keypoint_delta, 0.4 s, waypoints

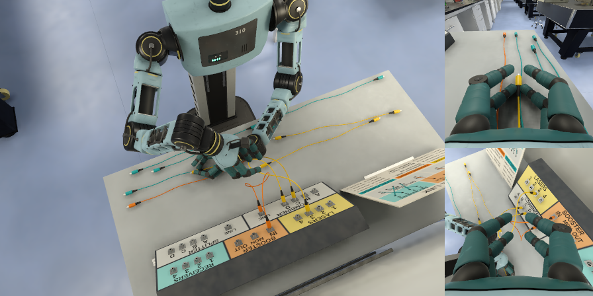R 58 777 284, 70 71 -10, -14 0 -99, 19, tips 19 -18 131, 19 18 131, -19 18 131, -19 -18 131. L -118 1045 364, -91 33 -25, -26 0 97, 14, tips 19 15 131, 19 -15 131, -19 -11 130, -19 10 130. Base. Camera 1075, -3 92 39, 100 3 0

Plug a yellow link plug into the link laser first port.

R500500500499499496501499505t500500500m500500499r500500499 L503410551506509481517510475t500500500i500500500m496506498r498494498 B500500500
